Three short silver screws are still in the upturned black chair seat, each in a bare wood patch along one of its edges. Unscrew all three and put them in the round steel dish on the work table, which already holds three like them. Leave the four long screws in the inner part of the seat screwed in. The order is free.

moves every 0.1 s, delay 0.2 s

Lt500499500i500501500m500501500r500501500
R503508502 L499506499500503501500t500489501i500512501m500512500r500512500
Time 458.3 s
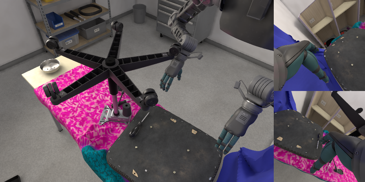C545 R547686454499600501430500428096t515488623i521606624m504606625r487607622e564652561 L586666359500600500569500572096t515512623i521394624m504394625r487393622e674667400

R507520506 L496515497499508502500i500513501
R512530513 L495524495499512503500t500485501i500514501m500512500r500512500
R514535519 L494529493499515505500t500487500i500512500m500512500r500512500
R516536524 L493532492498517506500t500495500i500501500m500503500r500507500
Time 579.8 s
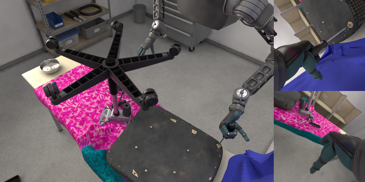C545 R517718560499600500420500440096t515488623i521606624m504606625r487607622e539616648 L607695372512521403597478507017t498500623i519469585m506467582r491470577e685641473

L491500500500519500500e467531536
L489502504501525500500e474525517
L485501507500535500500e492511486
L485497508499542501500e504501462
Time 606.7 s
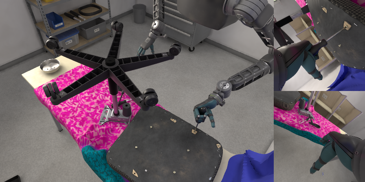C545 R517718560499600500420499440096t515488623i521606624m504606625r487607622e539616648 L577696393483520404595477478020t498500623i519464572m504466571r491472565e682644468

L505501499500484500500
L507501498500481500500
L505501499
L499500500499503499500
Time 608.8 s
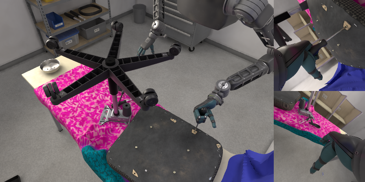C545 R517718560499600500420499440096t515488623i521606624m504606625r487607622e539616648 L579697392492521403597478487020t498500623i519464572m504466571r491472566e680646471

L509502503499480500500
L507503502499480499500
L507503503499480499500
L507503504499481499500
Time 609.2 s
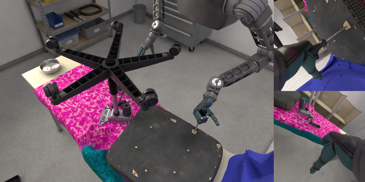C545 R517718560499600500420499440096t515488623i521606624m504606625r487607622e539616648 L584697392521522405596478516020t498500623i519464572m504465571r491471566e673653480

L507503505499481499500
L507503505499480499500
L506503506499480499500
L506503507499480499500
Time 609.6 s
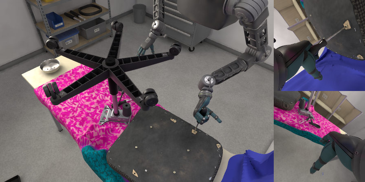C545 R517718560499600500420499440096t515488623i521606624m504606625r487607622e539616648 L588697394545521413589477540020t498500623i519464572m504465571r491471566e662659489

L506503507499481499500
L506503507499481499500
L505503507499481499500
L505503508499480499500
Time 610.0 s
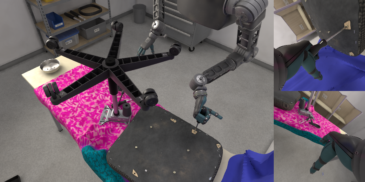C545 R517718560499600500420499440096t515488623i521606624m504606625r487607622e539616648 L591697396566521428575477562020t498500623i519464572m504466571r491472566e649663495

L504503506500484499500
hold
hold
hold
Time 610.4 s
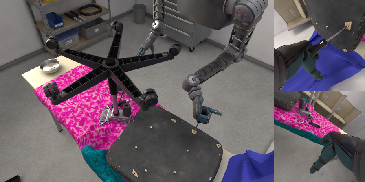C545 R517718560499600500420499440096t515488623i521606624m504606625r487607622e539616649 L594697399582522447557478579020t498500623i519464572m504466571r491472566e637666498

hold
Li500501504m500499506r500499507
Lm501499507
Li501500505m501498508r500499508
L500501501499499499500i501500504m501499506r500498507
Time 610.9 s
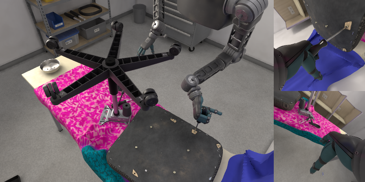C545 R517718560499600500420499440096t515488623i521606624m504606625r487607622e539616649 L594697400582522448556477580020t498500623i519465573m504466572r491472567e637666498

Li500501503m500502503r500501504
Li500502502r500501503
Li499502501m500503501r500501501
Li500502502m501501501r500499500
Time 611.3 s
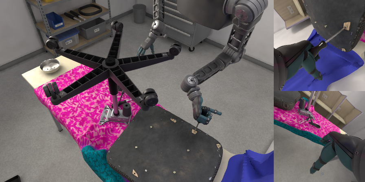C545 R517718560499600500420499440096t515488623i521606624m504606625r487607622e539616649 L594698400583521448555477580020t498500623i520465579m505465581r491470577e636666498

Li500501502
Li500501503
Li500501503
Li500501503m500500501
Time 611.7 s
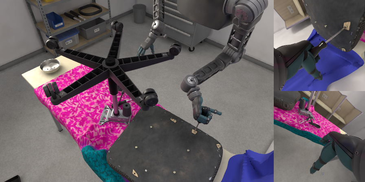C545 R517718560499600500420500440096t515488623i521606624m504606625r487607622e539616649 L594698400583520448555477580017t498500623i519468582m506467582r491470577e636666498

L499500499500503500500i500501503e507500496
L496499495500516500500e536496482
L492498490500531500500e561488473
L490498488500540500500e569478469
L486499490500543500500e565472469
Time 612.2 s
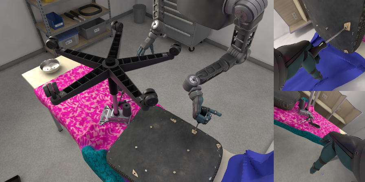C545 R517718560499600500420499440096t515488623i521606624m504606625r487607622e539616649 L592697398574521436567478571017t498500623i519469586m506467583r491470577e643666495

L483500493500544500500r500499501e559468464
L483500495500544500500e553464455
L483499497499543501500e544463451
L482498499499542501500e530469462
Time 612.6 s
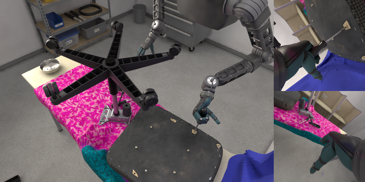C545 R517718560499600500420500440096t515488623i521606624m504606625r487607622e539616648 L585697393530520407594477525017t498500623i519469586m506467583r491470577e670655481

L484499502500538500500e511487492
L488501505501531500500e494507521
L490502506501527500500e489513519
L489499506500528500500e492508497
